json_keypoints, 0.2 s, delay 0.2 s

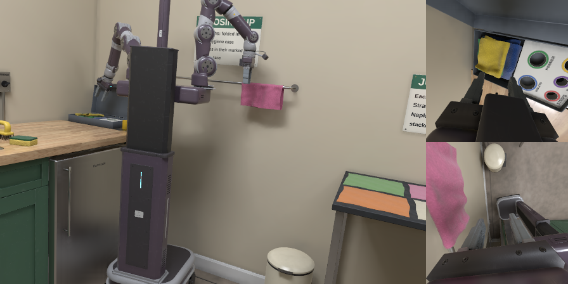R 173 -385 1273, 0 0 -100, -100 0 0, 53. L 356 619 1084, 6 41 -91, -15 -90 -41, 53. Base. Camera -1643 -740 1270, 95 26 -18, 28 -95 9
{"right": {"points": [173.4, -385.5, 1392.8, 209.5, -385.4, 1272.7, 136.5, -385.5, 1272.9]}, "left": {"points": [348.5, 570.7, 1193.2, 350.3, 586.4, 1068.7, 361.1, 652.4, 1098.8]}, "base": [0.0, 0.0, 0.000]}

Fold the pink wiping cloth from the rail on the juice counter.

{"right": {"points": [173.5, -385.7, 1392.8, 209.5, -385.4, 1272.7, 136.5, -385.5, 1272.9]}, "left": {"points": [351.4, 588.4, 1220.9, 352.5, 594.8, 1095.6, 363.4, 662.8, 1120.6]}, "base": [0.2, 0.0, 0.000]}
